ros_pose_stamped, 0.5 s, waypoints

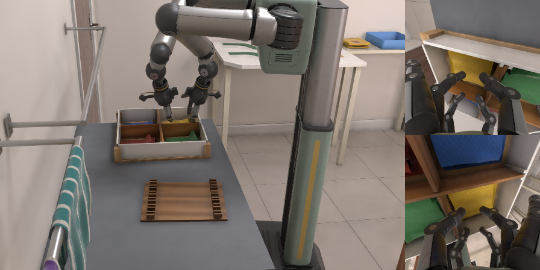R 459 -46 88, -18 -34 -92, 20 -93 31, 26, tips 0 -22 145, 23 99 131, 0 21 147, -23 100 132. L 377 -64 88, 30 -24 -92, -20 93 -31, 24, tips 0 22 145, 23 -96 135, 0 -20 146, -23 -102 130. Base. Camera 262 1574 800, 3 -90 -44, -100 -5 3
right_pose: {position: {x: 0.4594, y: -0.0460, z: 0.0884}, orientation: {x: 0.976, y: 0.087, z: -0.107, w: 0.166}}
right_gripper: {position: 0.0256}
right_thumb: {thumb_x: 0.0000, thumb_y: -0.0221, thumb_z: 0.1449}
right_index: {index_x: 0.0230, index_y: 0.0994, index_z: 0.1314}
right_middle: {middle_x: 0.0000, middle_y: 0.0212, middle_z: 0.1467}
right_ring: {ring_x: -0.0230, ring_y: 0.0996, ring_z: 0.1317}
left_pose: {position: {x: 0.3773, y: -0.0645, z: 0.0877}, orientation: {x: -0.125, y: 0.973, z: -0.141, w: 0.137}}
left_gripper: {position: 0.0244}
left_thumb: {thumb_x: 0.0000, thumb_y: 0.0218, thumb_z: 0.1451}
left_index: {index_x: 0.0230, index_y: -0.0962, index_z: 0.1347}
left_middle: {middle_x: 0.0000, middle_y: -0.0203, middle_z: 0.1464}
left_ring: {ring_x: -0.0230, ring_y: -0.1022, ring_z: 0.1296}
base: {forward: 0.0000, left: 0.0000, turn_left: 0.000}

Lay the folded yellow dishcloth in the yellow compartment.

right_pose: {position: {x: 0.4583, y: -0.0414, z: 0.0987}, orientation: {x: 0.977, y: 0.088, z: -0.110, w: 0.162}}
right_gripper: {position: 0.0263}
right_thumb: {thumb_x: 0.0000, thumb_y: -0.0228, thumb_z: 0.1449}
right_index: {index_x: 0.0230, index_y: 0.1022, index_z: 0.1288}
right_middle: {middle_x: 0.0000, middle_y: 0.0218, middle_z: 0.1467}
right_ring: {ring_x: -0.0230, ring_y: 0.1028, ring_z: 0.1295}
left_pose: {position: {x: 0.3762, y: -0.0599, z: 0.0984}, orientation: {x: -0.125, y: 0.973, z: -0.138, w: 0.136}}
left_gripper: {position: 0.0263}
left_thumb: {thumb_x: 0.0000, thumb_y: 0.0225, thumb_z: 0.1449}
left_index: {index_x: 0.0230, index_y: -0.1026, index_z: 0.1289}
left_middle: {middle_x: 0.0000, middle_y: -0.0211, middle_z: 0.1465}
left_ring: {ring_x: -0.0230, ring_y: -0.1029, ring_z: 0.1291}
base: {forward: 0.0000, left: -0.0001, turn_left: 0.000}
